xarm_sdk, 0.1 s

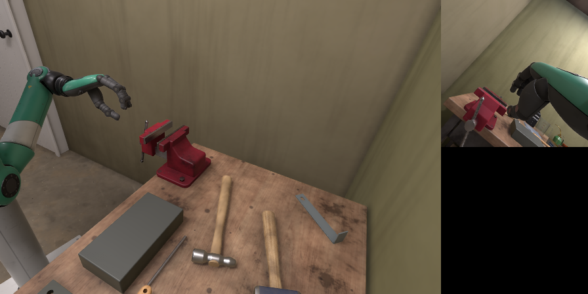R 77 373 1086, 76 22 -62, 54 32 78, 38, tips 21 28 153, 34 86 155, 9 88 155. Camera 761 -14 1454, -48 68 -55, 78 62 8
arm.set_servo_cartesian([76.9, 372.7, 1085.8, 128.5, 7.1, 111.6])
arm.set_gripper_position(275)
arm.move_thumb(21.2, 28.3, 153.5)
arm.move_index(33.5, 86.3, 154.9)
arm.move_middle(8.9, 88.2, 154.6)

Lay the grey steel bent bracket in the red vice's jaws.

arm.set_servo_cartesian([129.4, 384.3, 1091.1, 130.3, 3.2, 108.7])
arm.set_gripper_position(253)
arm.move_thumb(21.2, 29.5, 153.4)
arm.move_index(33.5, 84.3, 154.9)
arm.move_middle(8.9, 85.7, 154.6)
